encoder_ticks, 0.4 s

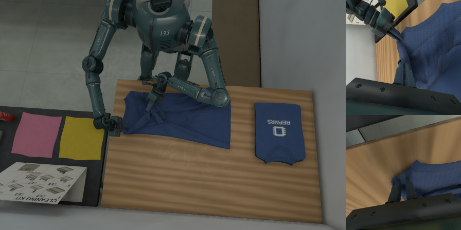R joints 73 9 -79 44 -86 77 -77, 578 -31 797, -11 36 -92, -95 -30 0, 14. L joints 83 39 -105 135 21 -78 6, 430 69 892, 73 -21 -64, -64 12 -76, 3. Torso joints 345. Base. Camera 646 311 2018, -20 -9 -98, -36 93 -1
2874,2153,1145,2552,1074,2924,1176,14,2989,2489,851,3581,2288,1163,2119,3,345,0,0,2048

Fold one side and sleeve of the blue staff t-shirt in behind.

2872,2151,1144,2548,1073,2922,1175,14,2973,2498,832,3582,2119,1133,2142,0,345,0,0,2048
